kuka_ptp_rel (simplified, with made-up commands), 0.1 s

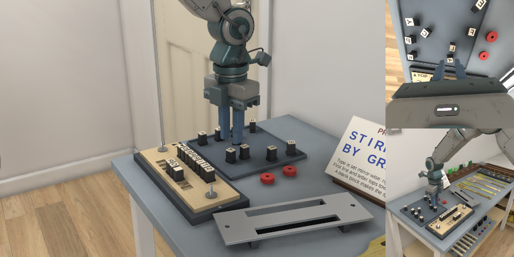R joints -6 45 -3 90 3 45 -20, 626 38 66, -1 0 -100, 36 -93 0, 24. Torso joints 482. Base. Camera 283 -721 440, 30 87 -39, 94 -34 -5

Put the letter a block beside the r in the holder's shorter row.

PTP_REL {A1 0.15, A2 0.93, A3 0.07, A4 -0.14, A5 0.02, A6 -0.75, A7 -0.11}
